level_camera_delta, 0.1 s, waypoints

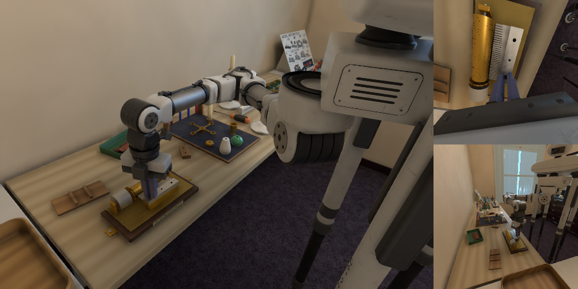R -152 476 503, 0 100 0, 97 0 -23, 8. Base. Camera 1348, 2 54 84, 100 -5 0

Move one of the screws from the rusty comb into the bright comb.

R500502501500500500516 B500500500
